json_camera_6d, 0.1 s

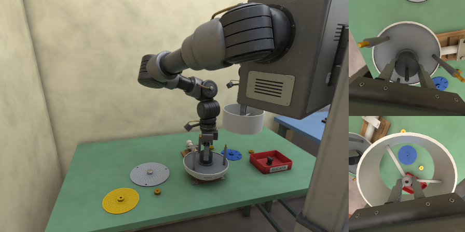R 334 -9 1026, 1 94 35, 50 -31 81, 25. L 141 168 935, 1 94 35, 14 -35 93, 56. Base. Camera 596, 0 -94 -35
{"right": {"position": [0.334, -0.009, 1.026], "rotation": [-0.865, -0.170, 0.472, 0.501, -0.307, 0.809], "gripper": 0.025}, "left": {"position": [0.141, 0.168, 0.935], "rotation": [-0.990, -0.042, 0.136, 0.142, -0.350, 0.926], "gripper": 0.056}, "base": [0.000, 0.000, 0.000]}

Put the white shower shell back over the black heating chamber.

{"right": {"position": [0.334, -0.009, 1.026], "rotation": [-0.865, -0.171, 0.471, 0.501, -0.307, 0.809], "gripper": 0.000}, "left": {"position": [0.141, 0.168, 0.935], "rotation": [-0.788, -0.207, 0.580, 0.616, -0.282, 0.736], "gripper": 0.047}, "base": [0.000, 0.000, 0.000]}
